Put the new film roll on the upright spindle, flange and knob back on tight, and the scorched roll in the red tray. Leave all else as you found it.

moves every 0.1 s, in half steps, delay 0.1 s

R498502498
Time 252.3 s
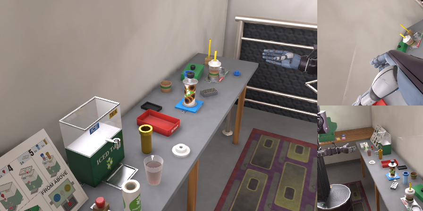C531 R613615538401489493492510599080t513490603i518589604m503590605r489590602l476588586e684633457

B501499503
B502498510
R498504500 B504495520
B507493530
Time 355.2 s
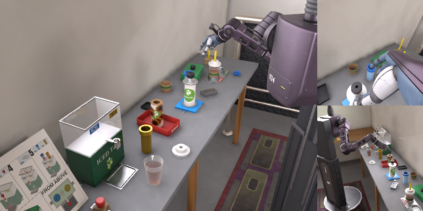C531 R552630594444583499500501600048t513498604i513580605m506536562r492534556l482533550e628621534

hold
R495502497
hold
hold
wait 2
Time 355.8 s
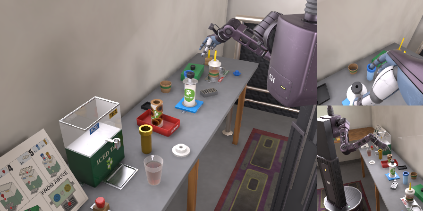C531 R551630594444583499500501600048t513498604i513580605m506536562r492534556l482533550e628621534

hold
hold
hold
hold
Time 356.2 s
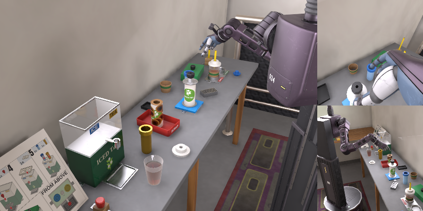C531 R551630594444583499500501600048t513498604i513580605m506536562r492534556l482533550e628621534

hold
hold
hold
hold
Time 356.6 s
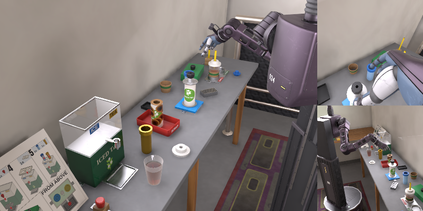C531 R551630594444583499500501600048t513498604i513580605m506536562r492534556l482533550e628621534

done
